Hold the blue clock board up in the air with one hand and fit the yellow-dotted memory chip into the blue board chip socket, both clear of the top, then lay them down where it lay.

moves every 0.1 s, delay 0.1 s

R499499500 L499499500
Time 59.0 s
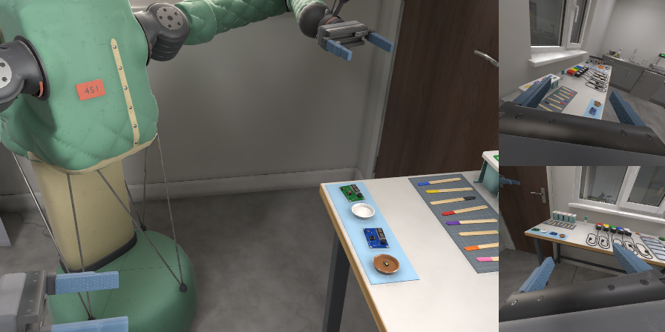C534 R463607341594519529534465413110e335678383 L569589500546507412412498453110e536598674

R501500504 L499501495501498502500
R505501509501501501500 L500505486502495506500
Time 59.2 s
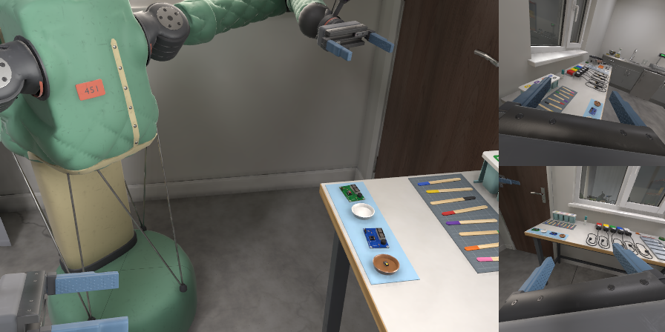C534 R463607342594519529534465413110e335678383 L569589499547508412412498453110e537599673

R510503514501502502500 L501511477504492510500
R514505518502503502500 L502515470505490513500
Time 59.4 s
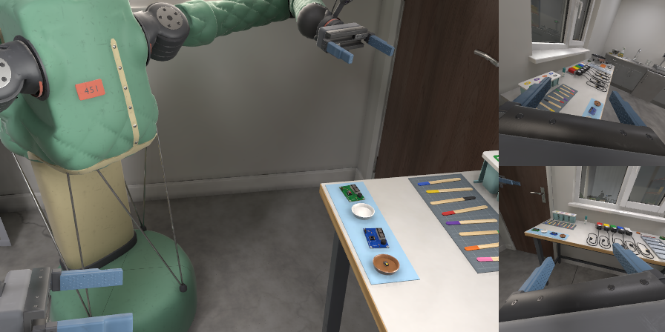C534 R465608344594520528534466412110e335678384 L569592495551513415415493448110e543607665

R517507522502503503500 L501516467506489515500
R519507527503504503500 L500516466506489515500
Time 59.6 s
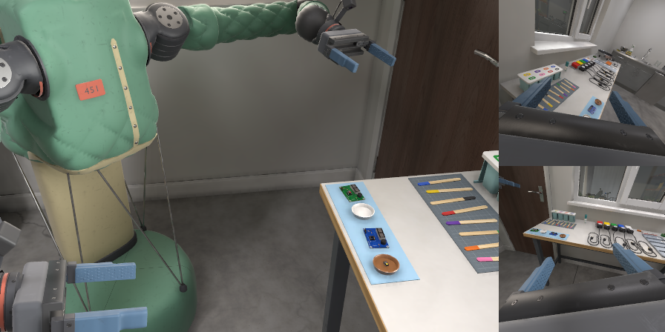C534 R469610348594521527532468411110e336679384 L570595488555522420420487441110e551617653

R521507530503504504500e509505503 L499515466506489515500
R522508531503504504500e512506503 L499515467505489514500
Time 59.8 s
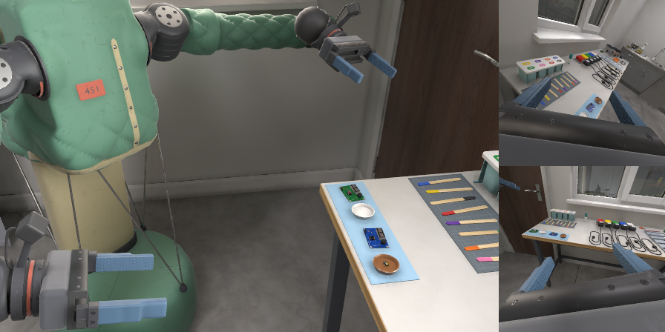C534 R474612355594523524530471409110e337680385 L570599481558532425427481435110e558625638

R523508531502504504500 L499514468505489514500
R524509532503504503460 L500516468506488515460
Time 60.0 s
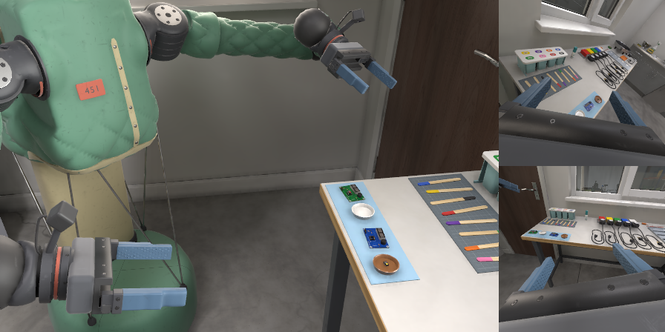C534 R479614360594526522529474408110e338681385 L570602474560540431434477429110e562630625

R524509532503504504500 L499515467506488515460
R524509532503504504500 L499515467506488515460
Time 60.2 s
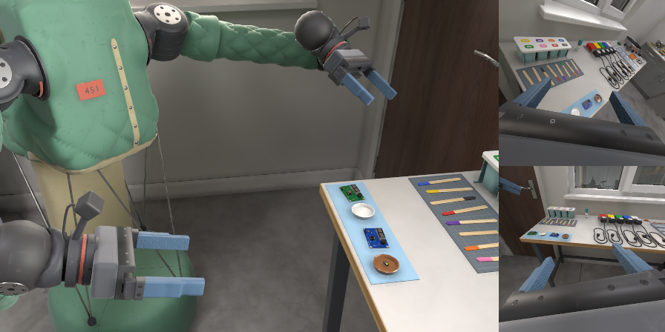C534 R484616367594527520527477406093e341681385 L570606467561550438443473422110e566633611

R523508532503504504500e521506503 L498515467506489514500
R523508532503504504500e524508504 L498515468506489514500
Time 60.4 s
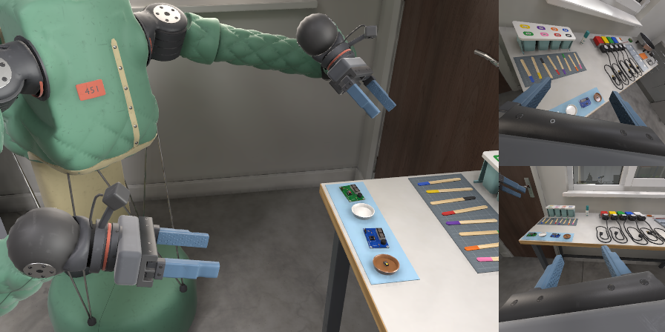C534 R489618373594530518525479405070e344682385 L570609460560558445452471417110e568635598

R524508533503504504500 L498516468506489515500
R523508532503505504500 L499515468505489515500
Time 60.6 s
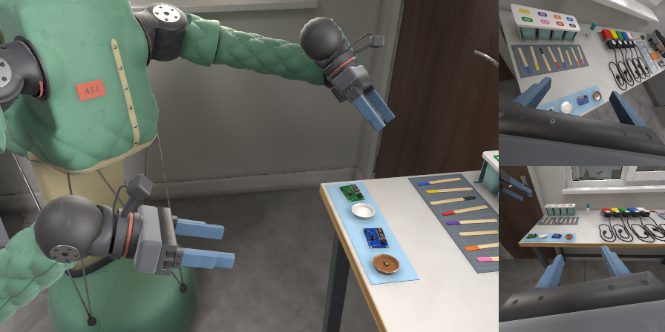C534 R495620379593532516522482404070e349683386 L570613453557567453462470412089e568636586

R524509533503505504500 L498515468506489515460
R524508532502504504500 L497515468506489514460e498500449
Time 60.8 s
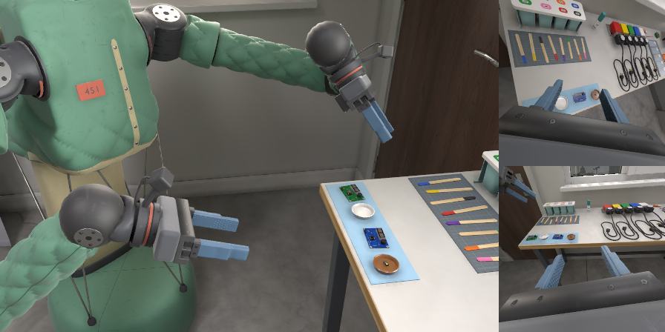C534 R501623387593535512519486403070e353685387 L569617445552577462475471408059e568637575

R524508533503504504500 L497516468506489514460e500488457
R523509532503504504500 L498517469505489514465e501478463
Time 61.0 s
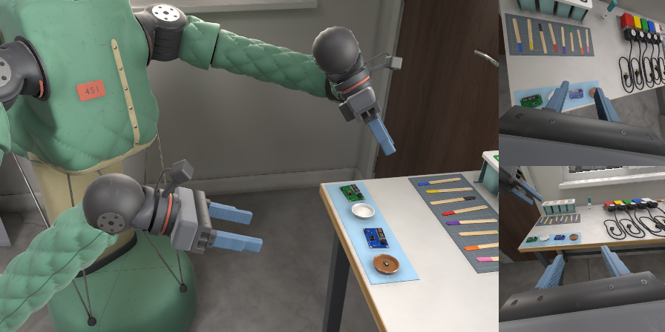C534 R505624392592537511517487402070e359686388 L569620440548581467482472406030e568635566

R523508533503504504500 L497516470505489515500e501474466
R524508533503504504500 L497517470505489515500e500473467
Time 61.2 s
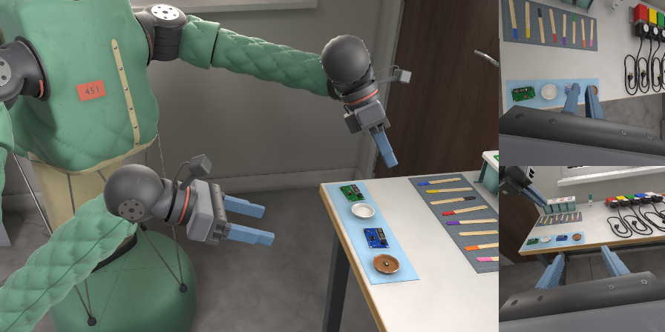C534 R510626399591539509514490402070e366687390 L569624433541587474493475403014e568629559

R524509532503504504500 L497518470505489515500e499473467
R524509532503504504500 L497519470505489515500e497475466
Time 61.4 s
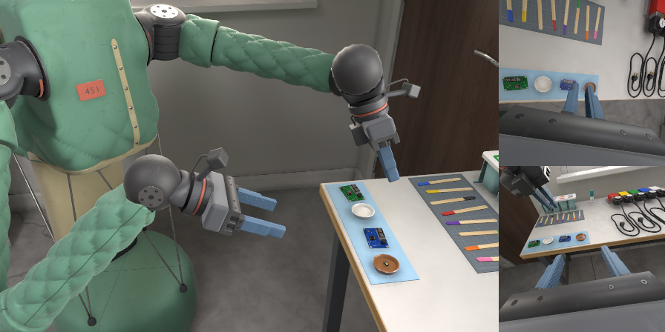C534 R515629405591542508512493401070e372689392 L568628427534592481503479402014e568623553

R523508533502504504500 L496520471506489515500e496475468
R523508533502504504500 L496521472505489515500e494482467
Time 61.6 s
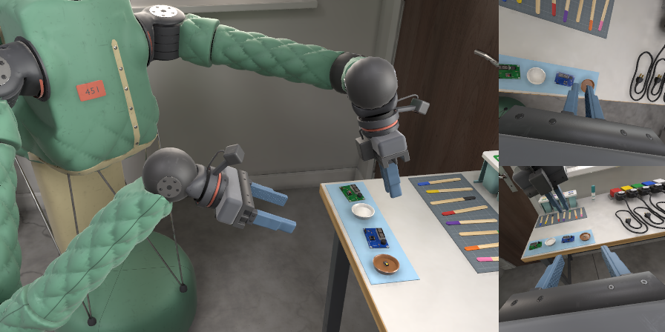C534 R520631412590544506509495401070e379690394 L567633421525596488513484402014e567617547

R521509530503504504500 L496523476505489514500e491498467
R521507528503504504500 L495527477505489515500
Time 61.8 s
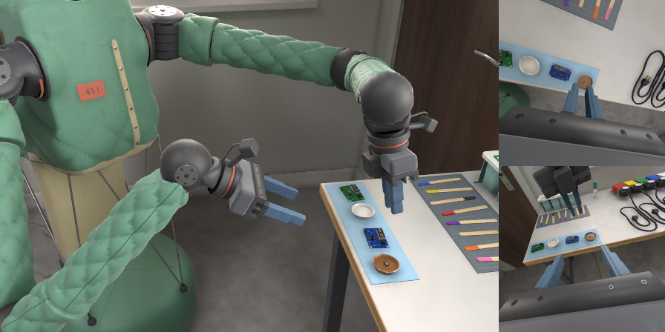C534 R526633419588547504506498400070e386691397 L567639414513599494524491403014e566616541

R518505524502503503500 L496529482505491513500
R515505522501503502500 L497532488504492510500
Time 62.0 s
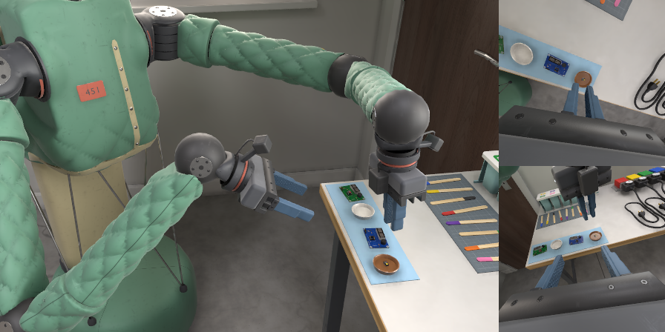C534 R529634423587549503504499400070e392692400 L566644411506600498530496405014e564619535

R511503517501502501500 L497529494502495506500
R508502513 L497523498
